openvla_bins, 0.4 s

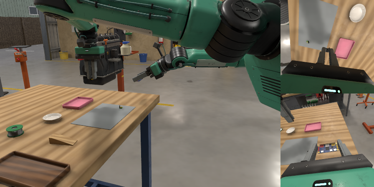R -10 -76 1052, -83 37 41, 30 -30 90, 64. L -202 -74 948, 2 96 29, -96 -6 28, 13. Camera 354, -2 -96 -29

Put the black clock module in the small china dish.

128 128 128 128 128 128 125 69 157 99 128 128 128 0
